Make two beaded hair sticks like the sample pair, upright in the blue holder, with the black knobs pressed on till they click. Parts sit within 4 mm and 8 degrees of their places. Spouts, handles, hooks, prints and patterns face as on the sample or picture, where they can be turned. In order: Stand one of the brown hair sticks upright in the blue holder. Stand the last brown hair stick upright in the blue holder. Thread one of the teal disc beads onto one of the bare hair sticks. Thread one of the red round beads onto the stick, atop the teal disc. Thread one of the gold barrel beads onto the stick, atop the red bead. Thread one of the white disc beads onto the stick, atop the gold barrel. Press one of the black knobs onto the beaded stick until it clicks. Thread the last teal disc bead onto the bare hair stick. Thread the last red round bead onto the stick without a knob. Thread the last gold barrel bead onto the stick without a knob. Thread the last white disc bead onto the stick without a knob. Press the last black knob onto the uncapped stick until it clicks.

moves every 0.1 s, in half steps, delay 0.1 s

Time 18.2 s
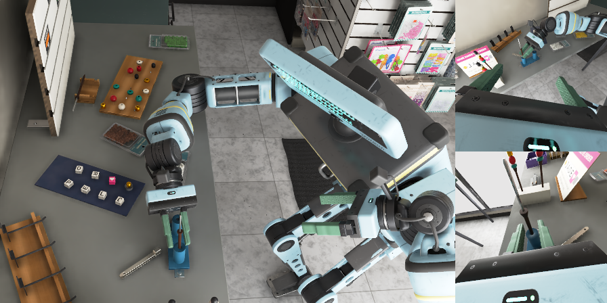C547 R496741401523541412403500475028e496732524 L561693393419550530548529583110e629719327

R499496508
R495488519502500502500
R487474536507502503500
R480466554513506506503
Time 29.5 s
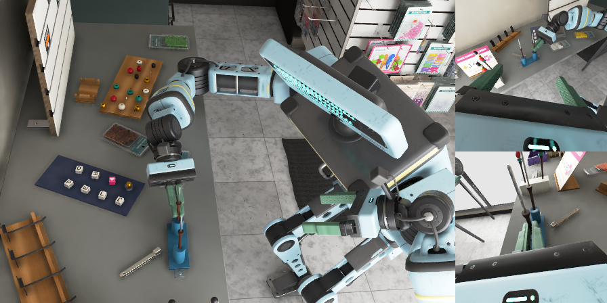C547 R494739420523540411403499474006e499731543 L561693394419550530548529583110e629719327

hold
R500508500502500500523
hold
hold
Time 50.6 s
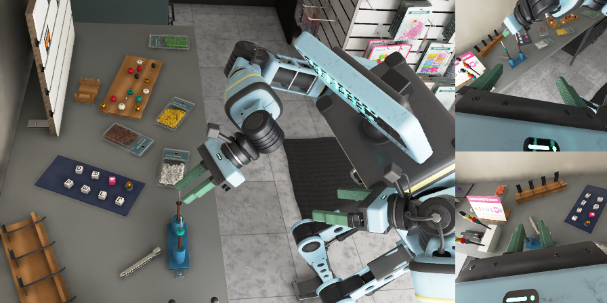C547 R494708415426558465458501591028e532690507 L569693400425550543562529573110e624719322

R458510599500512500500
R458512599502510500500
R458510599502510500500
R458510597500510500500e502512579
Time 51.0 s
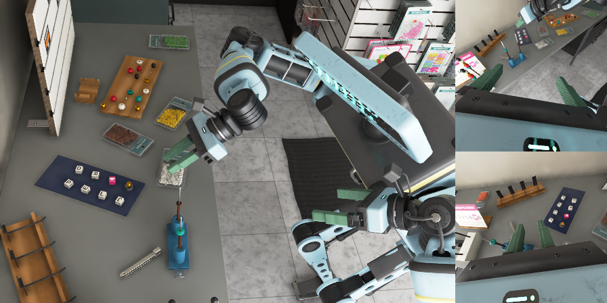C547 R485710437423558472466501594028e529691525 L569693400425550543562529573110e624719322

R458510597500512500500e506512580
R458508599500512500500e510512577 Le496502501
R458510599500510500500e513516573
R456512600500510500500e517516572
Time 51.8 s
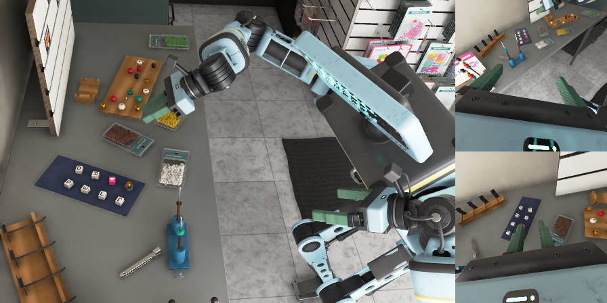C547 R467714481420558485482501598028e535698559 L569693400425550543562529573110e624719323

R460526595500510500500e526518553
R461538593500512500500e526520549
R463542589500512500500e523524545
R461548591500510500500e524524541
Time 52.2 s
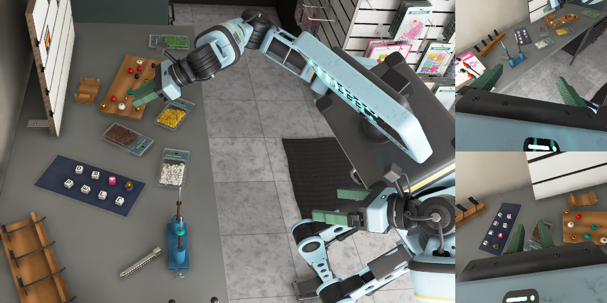C547 R458721502419558492490501600028e540703570 L569693400425550543562529573110e624719323

R463546589500510500500
R463548589500512500500
R463548589500512500500
R463548589500510500500
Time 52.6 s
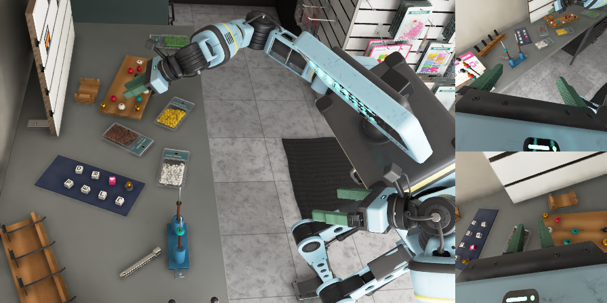C547 R450731522418558498499501600028e545709578 L569693400425550543562529573110e624719323

R465548576500510500500
R469550559500510502500
R475544536500508502500e498508498
R484532517500506500500
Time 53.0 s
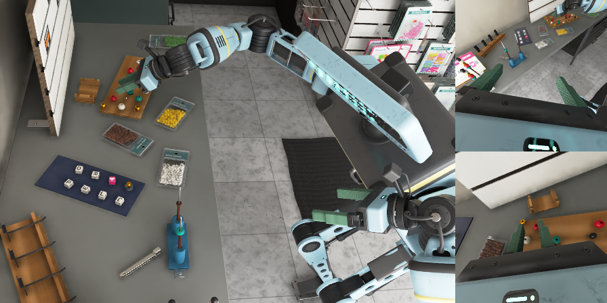C547 R443742537418557504506501600028e548714582 L569693400425550543562529573110e624719323

R492516503
hold
hold
hold
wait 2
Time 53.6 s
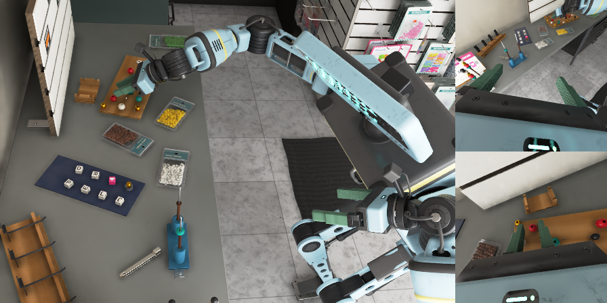C547 R441746538418558506508501600028e547714581 L569693400425550543562529573110e624719323

R498500498
hold
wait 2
R494512501
R488524500
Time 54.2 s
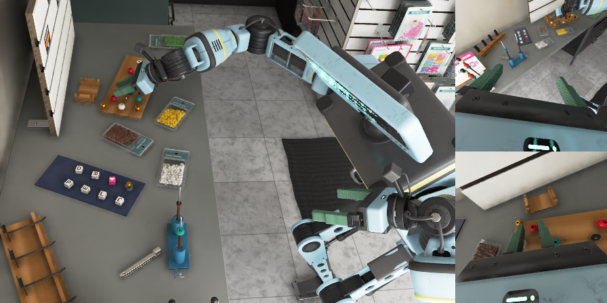C547 R441746538418557506508501600028e547714581 L569693400425550543562529573110e624719323

R484534500
R482538501
R488528500
R494514501
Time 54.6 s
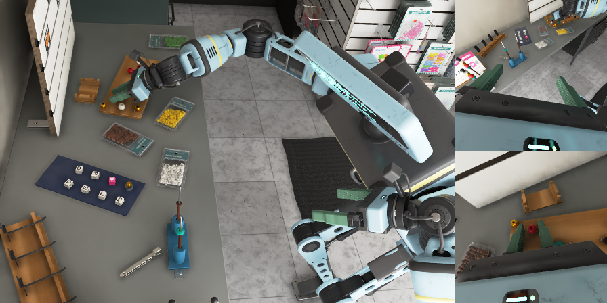C547 R437753538419558506508501600028e545717579 L569693400425550543562529573110e624719323

hold
hold
R500500500500502500493
hold
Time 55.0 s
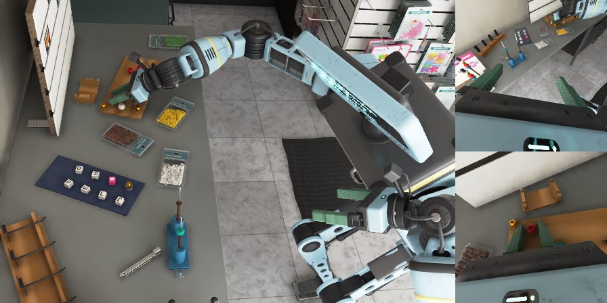C547 R437754538418558506508501600028e545717579 L569693400425550543562529573110e624719323

R500500498500500500500
R500500500500500500493
R500500500
hold
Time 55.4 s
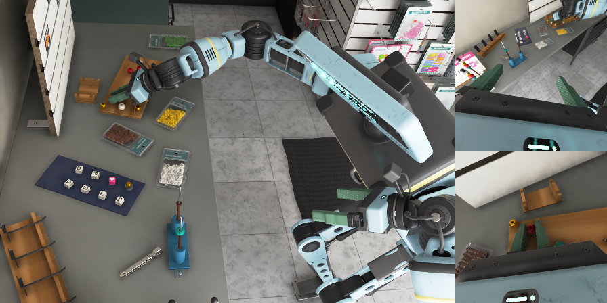C547 R437754538418557507508501600018e545717578 L569693400425550543562529573110e624719323

hold
R500500500500500500493
R500500500500500500504
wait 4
R500492500
R502480498500498500500
R508464485
R514450470500496500500
R523440452500492500500e497474496
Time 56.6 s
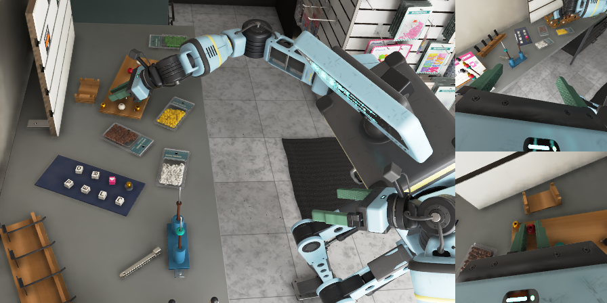C547 R437750537418557506508501600018e545716578 L569693400425550543562529573110e624719323

R531434439500490500500e495472493
R534432432502490500500e495472491
R534432430502490500500
R534434430500490498500
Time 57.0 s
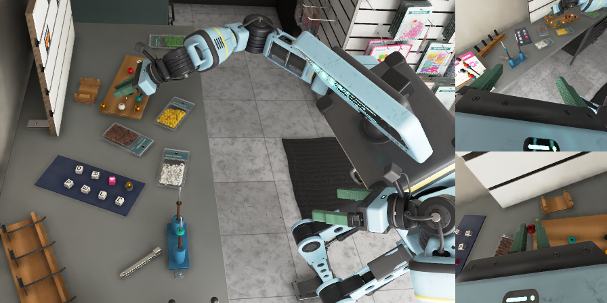C547 R444734522418557500500500600018e543709576 L569693400425550543562529573110e624719323

R536432430500488498500
R536432430500488500500
R536432428500490500500
R534436430500490500500e487464470
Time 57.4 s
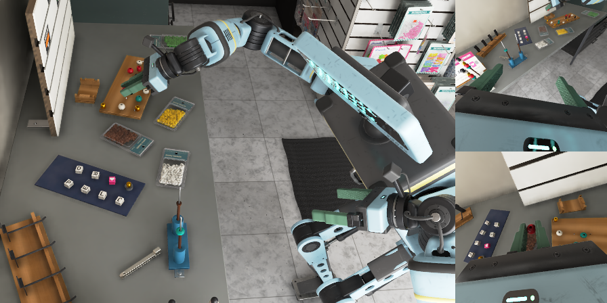C547 R451720509419558494492500600018e541705572 L569693400425550543562529573110e624719323

R534436428500488500500e489462469
R537448426500488500500e486468464
R540466419500490500500e484476458
R543482413500490500500e483480456
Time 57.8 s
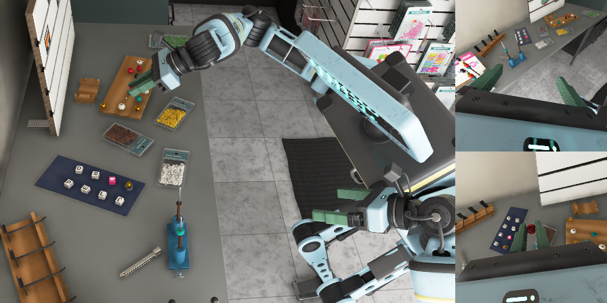C547 R459707492419558487484500599018e538697565 L569693400425550543562529573110e624719323

R547494408500490500500e483482452
R547498408500490500500e482484448
R546500406500488500500e484486448
R547500408500488500500
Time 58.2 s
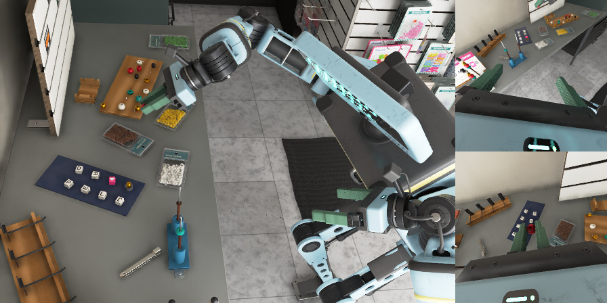C547 R469704472421558481477500597018e534693554 L569693400425550543562529573110e624719323

R547502408500490500500
R548500406500490500500
R547500408500488500500
R548500406500488500500e496484432
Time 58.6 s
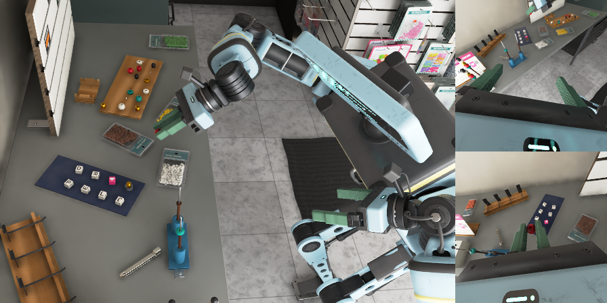C547 R481704449423558474468500595018e530690536 L569693400425550543562529573110e624719323

R548500406498490500500e499484427
R547500408498490500500e501490427
R547502408500488500500e504492422
R547500408500488500500e509490426
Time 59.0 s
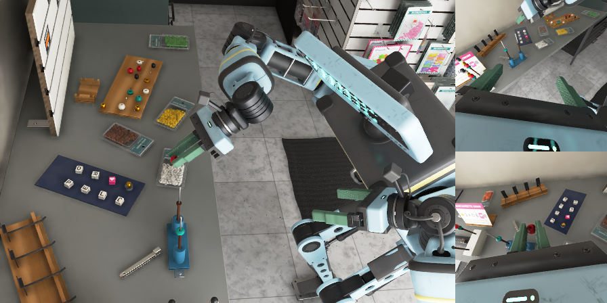C547 R490705431425557468461501592018e530688524 L569693400425550543562529573110e624719323

R545502410500490500500
R537508422500490500500
R527514439500490500500
R513516464500492500500
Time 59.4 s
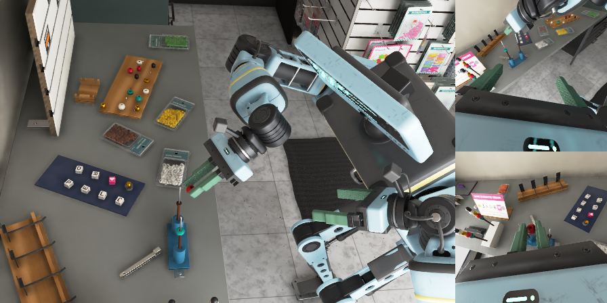C547 R500705411428558462454500589018e533686508 L569693400425550543562529573110e624719323

R502514484
R497508496498498500500
R500504500
hold
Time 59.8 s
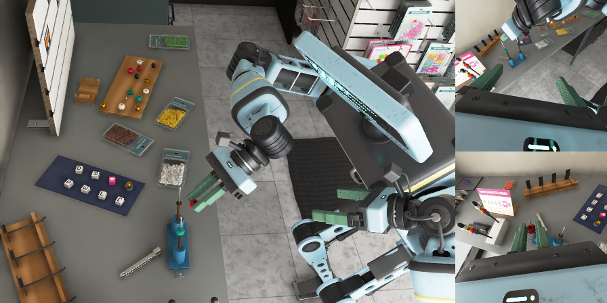C547 R501708406429558459450501587018e533688504 L569693400425550543562529573110e624719323

R500500500
R498500498
R491500493
R484502488
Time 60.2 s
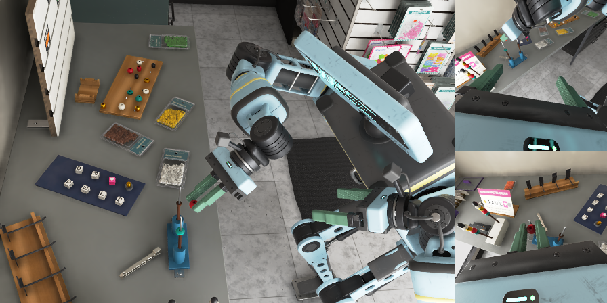C547 R501708406429557459450501587018e533688504 L569693400425550543562529573110e624719323

R481502485
R479502483
R481502485
R486502490
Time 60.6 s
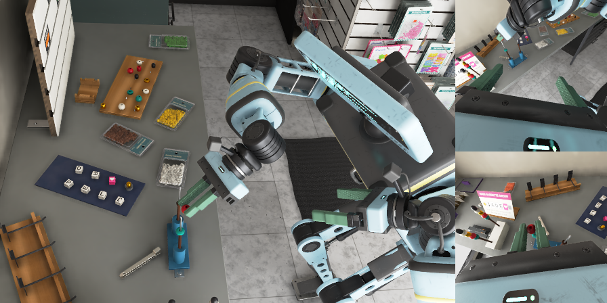C547 R496709402429558459450501587018e533689501 L569693400425550543562529573110e624719323

R493504493
R497508496
R498510498
R498510498
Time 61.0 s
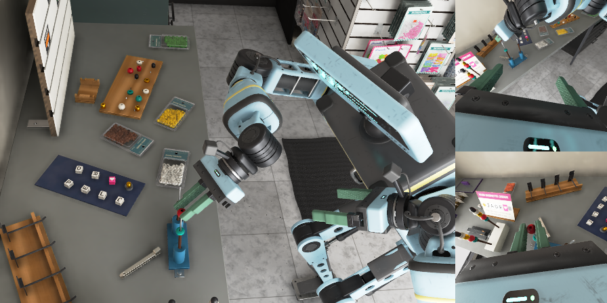C547 R495710401429558459450501587018e533691500 L569693400425550543562529573110e624719323

R498512498
R500514498
R502518500
R502522500
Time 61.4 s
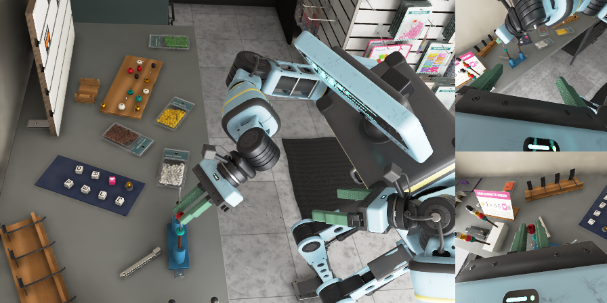C547 R495713401429557459450501587018e533692499 L569693400425550543562529573110e624719323

R498530500
R498538500e496510501
R500536500
R502528502
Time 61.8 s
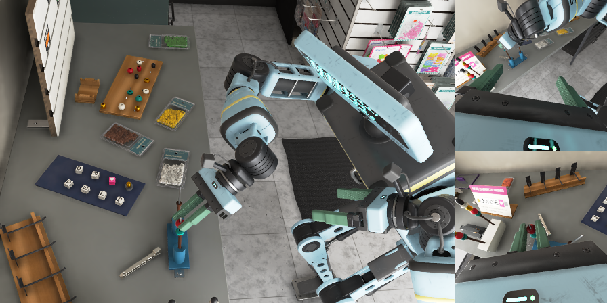C547 R495720401429557459450501587018e532694500 L569693400425550543562529573110e624719323

R500520500
R500512500
hold
hold
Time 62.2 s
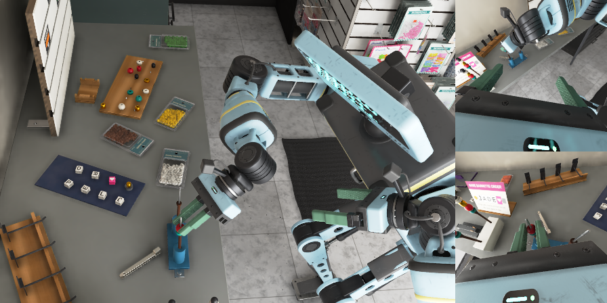C547 R495723401429557459450501587018e531696500 L569693400425550543562529573110e624719323

hold
R498502500502500500510
hold
hold
hold
